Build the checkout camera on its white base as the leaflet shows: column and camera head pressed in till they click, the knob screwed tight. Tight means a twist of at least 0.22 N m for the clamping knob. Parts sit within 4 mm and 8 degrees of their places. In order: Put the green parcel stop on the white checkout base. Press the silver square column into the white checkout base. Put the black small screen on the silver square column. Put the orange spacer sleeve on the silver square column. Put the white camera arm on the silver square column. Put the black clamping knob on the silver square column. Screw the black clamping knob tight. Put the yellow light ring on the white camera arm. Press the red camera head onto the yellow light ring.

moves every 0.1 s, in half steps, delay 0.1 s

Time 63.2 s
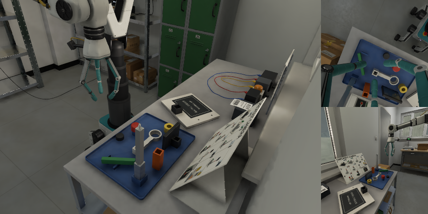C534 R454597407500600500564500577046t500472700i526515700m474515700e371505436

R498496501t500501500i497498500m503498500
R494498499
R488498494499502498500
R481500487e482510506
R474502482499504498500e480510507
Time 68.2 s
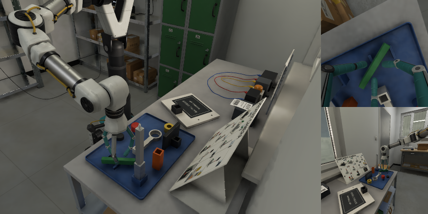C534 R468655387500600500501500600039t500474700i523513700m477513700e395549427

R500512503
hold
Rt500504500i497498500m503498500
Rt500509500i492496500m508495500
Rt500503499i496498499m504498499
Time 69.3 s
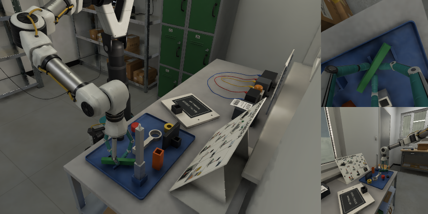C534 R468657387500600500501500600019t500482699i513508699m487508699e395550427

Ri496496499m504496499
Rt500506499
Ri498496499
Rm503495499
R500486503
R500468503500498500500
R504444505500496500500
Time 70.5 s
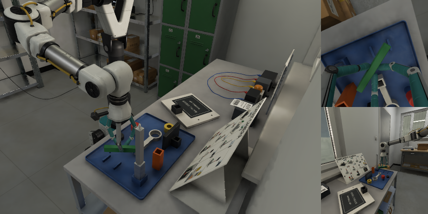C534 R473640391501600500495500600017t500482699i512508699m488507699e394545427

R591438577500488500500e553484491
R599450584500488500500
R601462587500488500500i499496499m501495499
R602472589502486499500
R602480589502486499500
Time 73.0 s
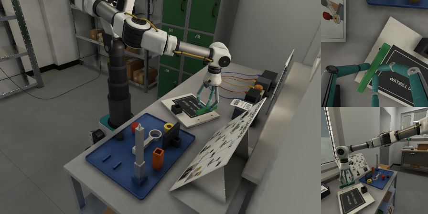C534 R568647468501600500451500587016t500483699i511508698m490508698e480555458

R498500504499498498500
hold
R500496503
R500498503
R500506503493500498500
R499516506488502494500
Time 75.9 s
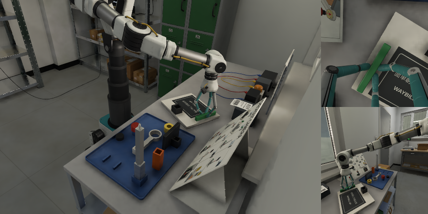C534 R568657468504600494451507587016t500483699i510508698m490508698e479559460

Rt500494500i509503501m491503501
Rt500493500i510504501m490504501
Ri508503501m492503501
Ri503501500
Ri501500500m499500500
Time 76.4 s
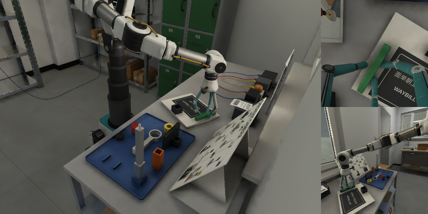C534 R568657468504600494451507587036t500476699i521512699m479512699e479559460

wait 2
R498470501500498500500t500495500i504503500m496503500
R496440498
R485408483500494500500m497502500
R472398468501492502500
R457396447501490502500
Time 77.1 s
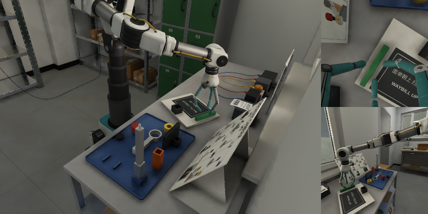C534 R567647466505600494449507586046t500471699i525515699m475515699e478555456

R444400434502488503500
R435410421502488503500
R429418413501488504500
R427426410500490503500
R424430407501490502500
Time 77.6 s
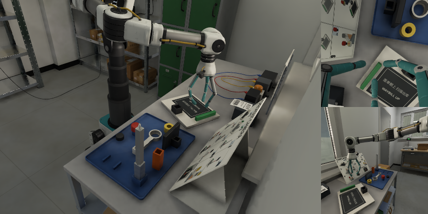C534 R554628450504600496442506581046t500471699i525515699m475515699e465544442

R423434405501490502500
R422438403502488503500
R422442403501488504500
R421444402501488504500
R421446402501490502500
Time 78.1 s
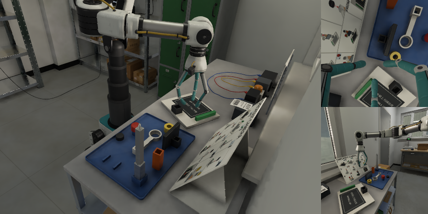C534 R538615430503600497436504576046t500471699i525515699m475515699e448538432

R420446400501490502500
R418448401501490502500
R418450401500488503500
R420450400500488503500
R421448402501488502500
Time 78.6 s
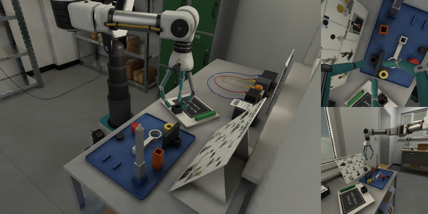C534 R519603406502600498429503570046t500471699i525515699m475515699e429532426

R420448400501490502500
R420448400501490502500
R419450403500490503500
R422454406500488503500
R427458410500488503500
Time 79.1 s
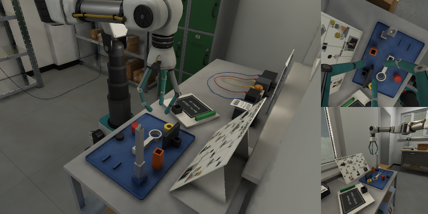C534 R503594387501600499424501565046t500471699i525515699m475515699e422528424

R434468420501490502500
R443486433501490502500
R457500447500490500500
R472506468
R486504488498496501500
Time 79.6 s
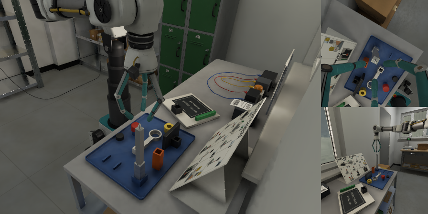C534 R490590371501600501419500559046t500471699i525515699m475515699e419526424

hold
hold
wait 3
R501496504
R502496506
hold
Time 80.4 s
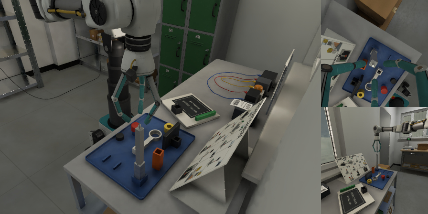C534 R489591370500600500419500558046t500471699i525515699m475515699e418526424

R501496504
hold
hold
R500522503
R500548503
R498582501
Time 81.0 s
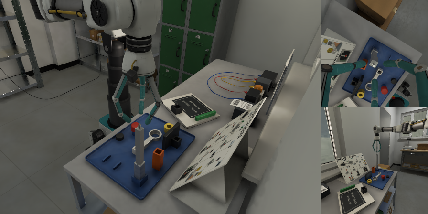C534 R490593370500600500419500558046t500471699i525515699m475515699e418526424

R500600503e501538502
R500614503
R498620504
R498614504
R498604504
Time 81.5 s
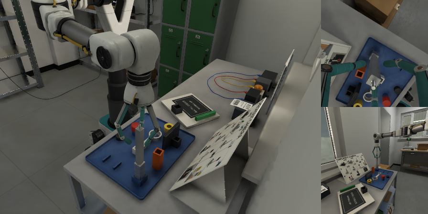C534 R490618369500600500419499558046t500471699i525515699m475515699e419537424

R501586504
R499570506
R500552503
R500536503
R500520503
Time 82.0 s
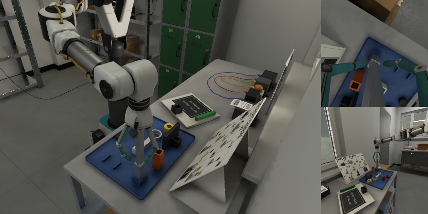C534 R490632369500600500419500558046t500471699i525515699m475515699e421543425

hold
hold
hold
Rt500505500i496498500m504497500
R498500504
Rt500505500i496497500m504498500
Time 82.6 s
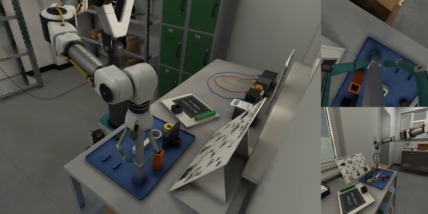C534 R490634369500600500419500558043t500472699i524515699m476514699e421544426

Rt500505500i497497500m504498500
Rt500505500i497498500m504498500
Rt500505500i496498500m504498500
Rt500505500i496498500m504498500
Rt500505500i496498500m504498500
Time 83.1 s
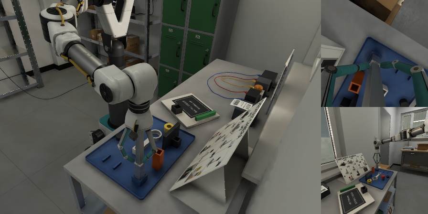C534 R490634369500600500419500558027t500481699i518510699m483510699e421544426

Rt500505500i496498500m504497500
Rt500499500i496498500m499500500
Rt500504499i496498499m505497499
Rt500512496i488493495m514492495
Rt500519493i480488491m523487490
Rt500520492i477487490m525487489
hold
Rt500518493
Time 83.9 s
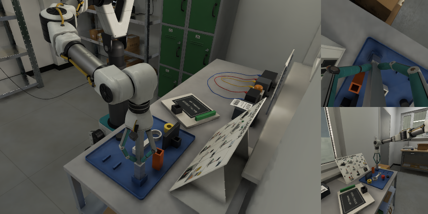C534 R490634369501600500419501558017t500487699i513507699m486508699e421544426

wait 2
R496480505
R496456505501498502500
R499424506500494500500t500515495i481490493m521490492
R501402512500488500500t500517494i479489491m523488490
R508386531501480502500t500518493i477488490m524488489
R517384554501474502500
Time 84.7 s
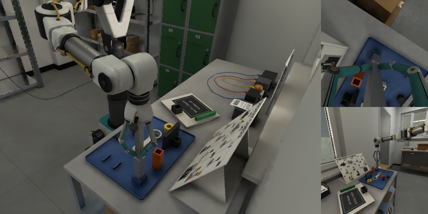C534 R490625370501600500417501556017t500487699i514507699m486508699e419540425

R531396584501470502500t500517494
R538416606501468502500
R545440623501466502500
R548460631501466502500
R550476637500468500500
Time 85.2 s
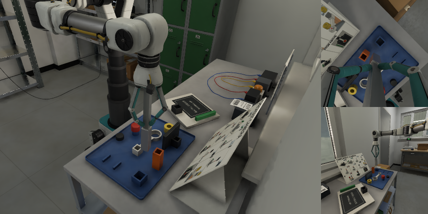C534 R496605386500600500407500537017t500487698i513507699m486508699e415532424

R549488638502468499500
R550496639503468500500
R552502638503466500500e537502503
R552508638503466500500
R550510637502468499500
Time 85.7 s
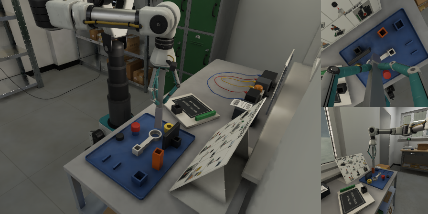C534 R507603414500600500401500513017t500487698i513507699m486508699e419532424

R549512638502468499500
R550512637500468500500
R552514638500468500500i476489489m524487489
R550514637501468502500
R549514635502466499500
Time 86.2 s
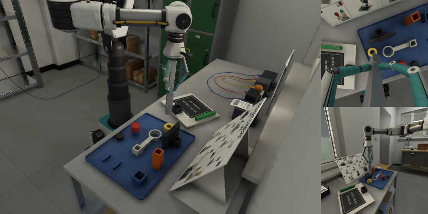C534 R518606443500600500401500489017t500487698i513508699m486508699e431533426

R547514629502466499500
R543518620502466499500
R538522606502468499500e564510527
R530530585502468499500
R522532563502470499500
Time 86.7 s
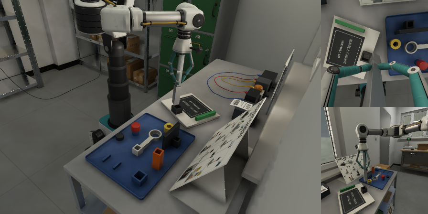C534 R528611469500600501406500465017t500487698i513508699m486508699e448536432

R510526537502478499500
R505512516
Rt500516494i476489490m525488489
hold
hold
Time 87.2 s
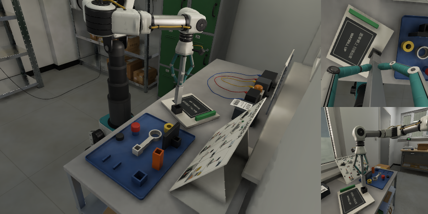C534 R531616477500600502412501452017t500487698i513508699m486508699e453538434

hold
hold
R500498503498500501500
hold
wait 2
R486502505496500488500
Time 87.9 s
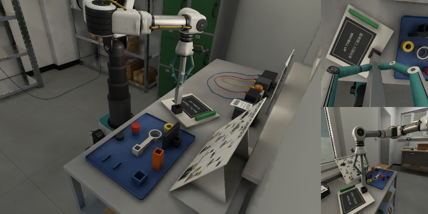C534 R531616477500600501412500452017t500487698i513508699m486508699e453538434

R474508509493500478500
R462512513492500469500
R462514513492500469500
R474516512493498478500
R489518508
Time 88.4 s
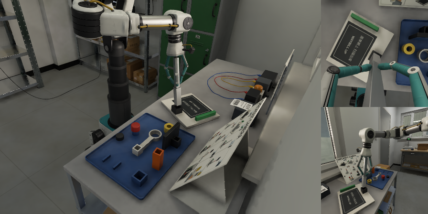C534 R527619478517599496413513452017t500487698i513508699m486508699e444539430

R496514505
R500512503500500500500t500516495m526489489
R496504505
R492500506
R489498505
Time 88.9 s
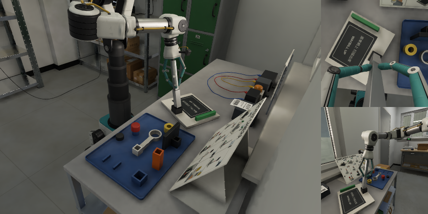C534 R526622478520598496414515451017t500488699i513508699m486509699e441541429

R491498504
R501500502502500506500
R513504498503500515500i475490489
R534508492506500528500
R547512490509500536500
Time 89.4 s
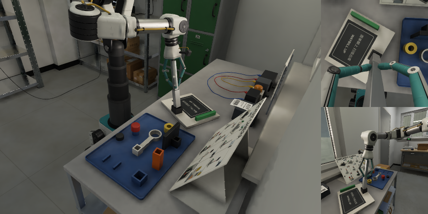C534 R526622478516599497413512452017t500487699i513508699m486508699e441541430

R540508493507500530500
hold
hold
hold
hold
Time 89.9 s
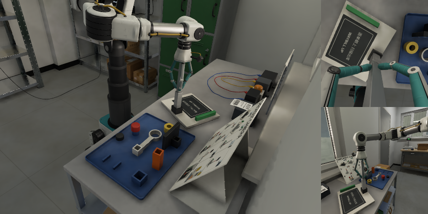C534 R531624477501600501412501452017t500487699i513508699m486508699e452542434

hold
R501512502
R503528500498498501500
R501542502
R501546502
R500542503
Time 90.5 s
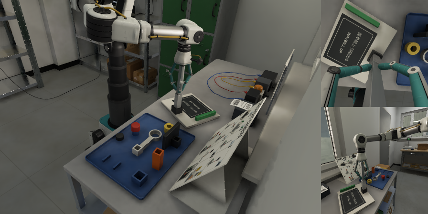C534 R531628477501600501413501451017t500487699i513508699m486508699e453544435

R500534503500500500500
R498532501
Rt500517493i478486490m523485489
hold
hold
